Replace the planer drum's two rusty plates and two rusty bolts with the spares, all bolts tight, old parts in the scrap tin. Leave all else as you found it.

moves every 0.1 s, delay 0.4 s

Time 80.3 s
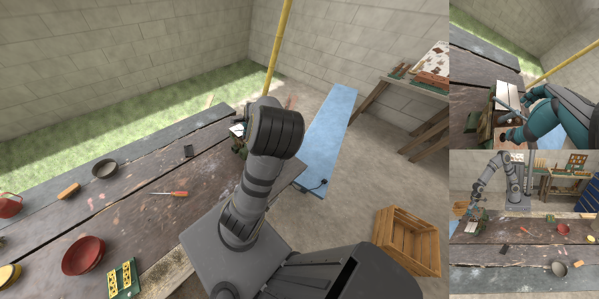C551 R526634394499600498515502599052t513507605i520572605m506572605e521548301 E462552

R499498501501583497500
R497499500500585497500
R496501500499585498500
R495504500498582498500
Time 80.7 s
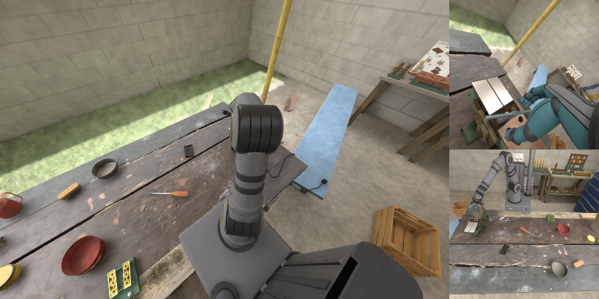C551 R525633393497600499570503571052t513507605i520572605m506572605e514549304 E462552

R496509499498563499500
R497514499498536499500
R498513499499495499500e501502501
R500508499499460499500e503477477
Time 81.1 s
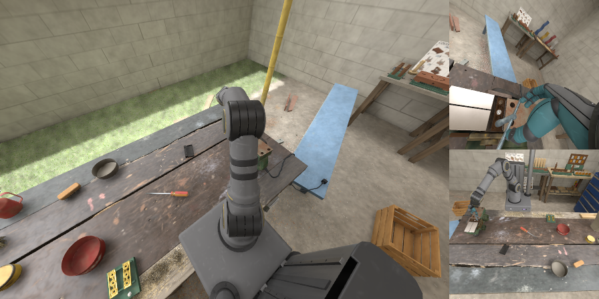C551 R525633394498600502600502492052t513507605i520572605m506572605e510557320 E462552

R501503499500435500500
R502500499500422500500
R502500499500417500500
R501500500500415499500
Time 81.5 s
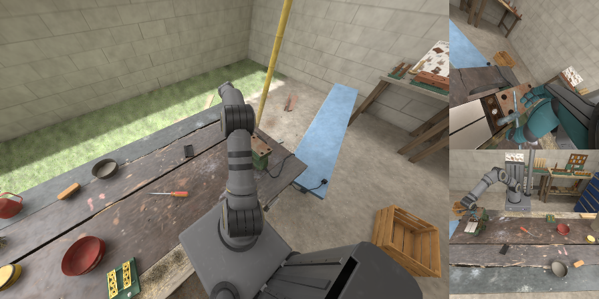C551 R525636393500600500584500446052t513507605i520572605m506572605e508567330 E462552

R500500500500419499500
R500499500500423499500
R500499500500431500500
R500499501501439500500
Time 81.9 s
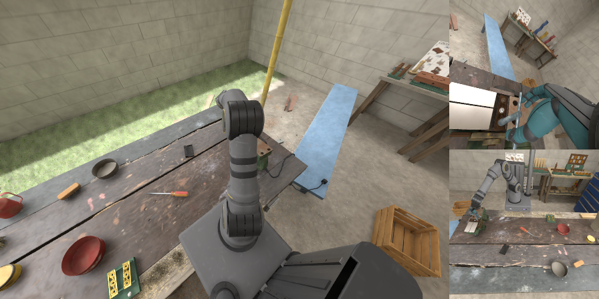C551 R526637394499600500599501514052t513507605i520572605m506572605e511556318 E462552

R501499502501446500500
R502499503502450499500
R503499504502449500500e556510495
R502498505502447501500e573520497
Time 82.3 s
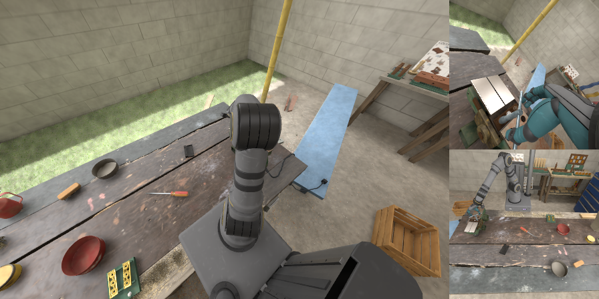C551 R525637394499600499558502582052t513507605i520572605m506572605e515549305 E462552

R501495505502443502500e584532498
R500492506502435502500e588547503
R500491505502427502500e582560514
R501493504502421502500
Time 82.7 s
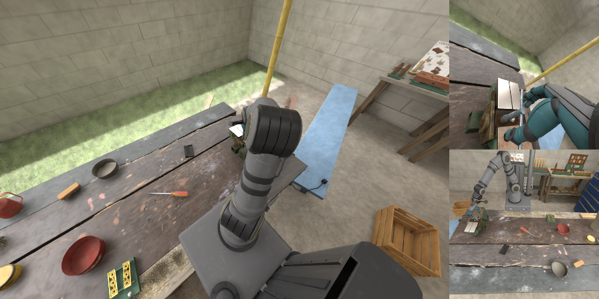C551 R525638393501600498505502600052t513507605i520572605m506572605e524549302 E462552

R502496503501420503500
R502500501500438503500
R501502500499461502500
hold
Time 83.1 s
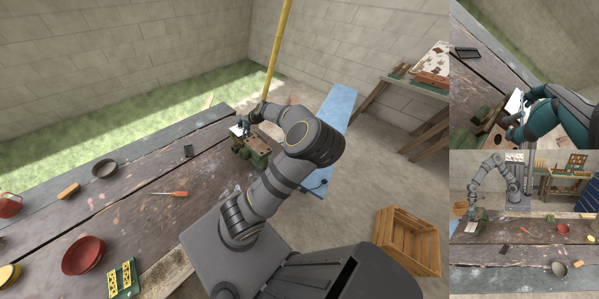C551 R525637395502600499444502583052t513507605i520572605m506572605e548559304 E462552

R500500500
hold
hold
hold
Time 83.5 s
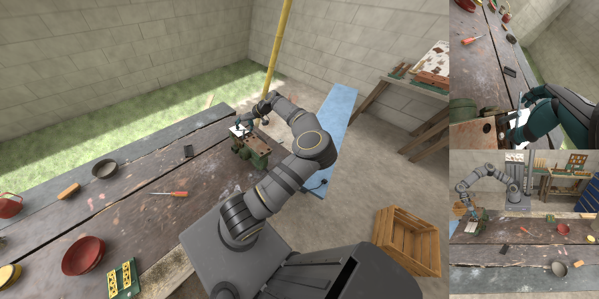C551 R525637395500600501404500528052t513507605i520572605m506572605e558577314 E462552

R500499500500525500500
R501498500500549500500
R501495498500571500500
R501494497501579500500
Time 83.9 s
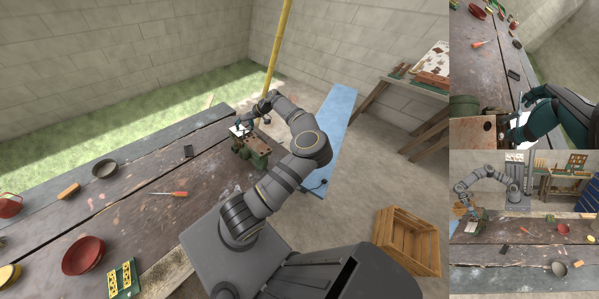C551 R525637395500600500402500522052t513507605i520572605m506572605e558578316 E462552

R501494497501578500500
R502495497501573500500
R502494498501567500500
R501492499502561500500
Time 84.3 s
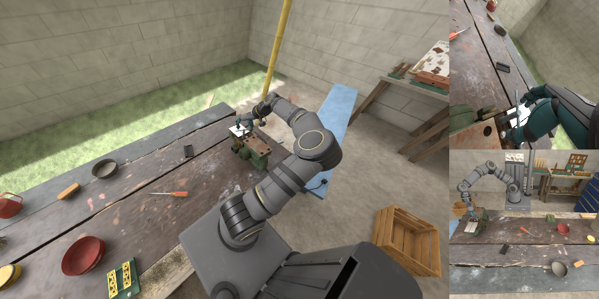C551 R525636395501600500416501555052t513507605i520572605m506572605e556570308 E462552

R500489500503556500500
R499488500503554500500
R499490500503558499500
R500494500502564499500
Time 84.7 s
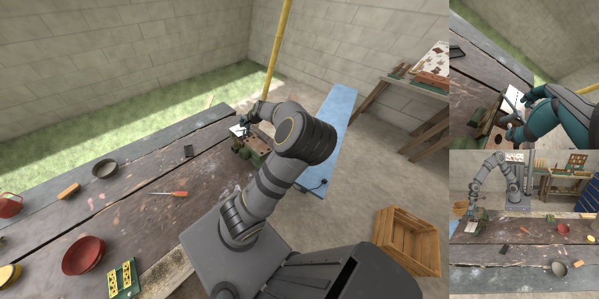C551 R525636394501600497479503598052t513507605i520572605m506572605e534551301 E462552

R500496501502571498500e487510528
R500497502502577497500
R499497502501582497500
R498498501500584497500
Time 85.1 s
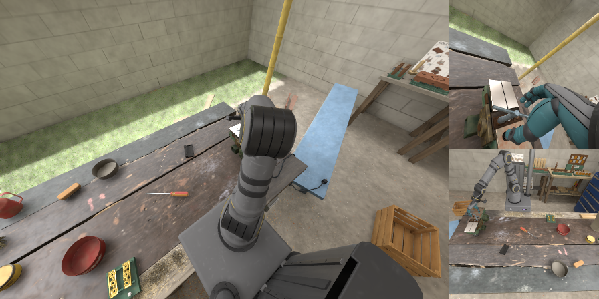C551 R525634393498600498536503593052t513507605i520572605m506572605e518548301 E462552

R497500500499585498500
R495503499499585499500
R495508499498570499500
R496513499498546499500
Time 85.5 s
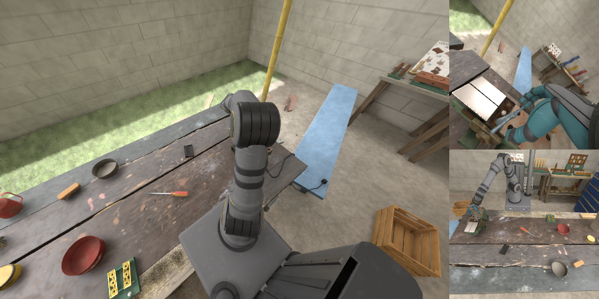C551 R525633394498600500591502542052t513507605i520572605m506572605e514551310 E462552

R498513499498508499500e501511510
R500509499499469499500e503484484
R501504499500441500500e505465463
R501501499500424500500e507457450
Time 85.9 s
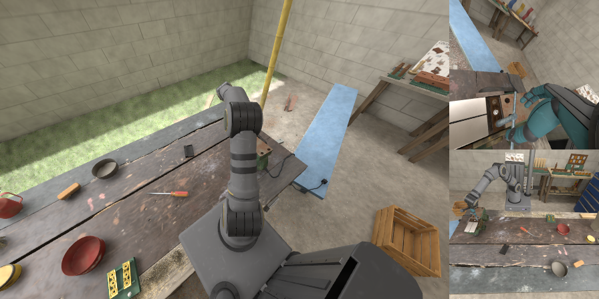C551 R525633394499600502591502458052t513507605i520572605m506572605e511563327 E462552

R501500499500418500500
R501500500500415499500
R501499500500417499500
R500499500500421499500
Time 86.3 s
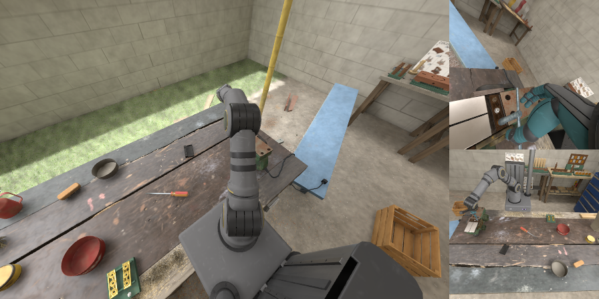C551 R525636394500600500594500466052t513507605i520572605m506572605e511563327 E462552

R500499500500427500500
R500499500501435500500
R501499502501442500500
R502499503502446500500e541503491
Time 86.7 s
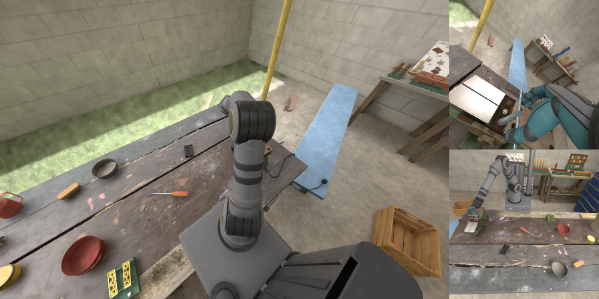C551 R526637394499600500587501549052t513507605i520572605m506572605e514552311 E462552

R503499504502447500500
R502498505502444501500
R501494506502441502500
R500492506502433502500e594556504
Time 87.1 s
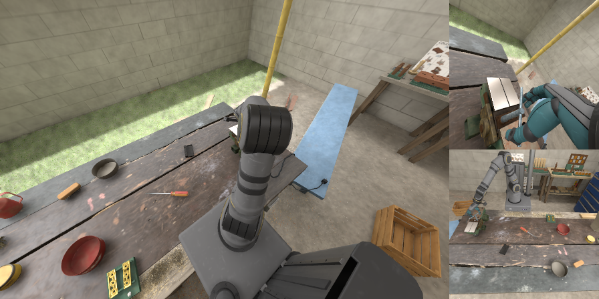C551 R525637393500600498532502595052t513507605i520572605m506572605e519548302 E462552

R501492505502426503500e585570515
R502494504502420503500
R502497503501421503500
R502500501500440503500
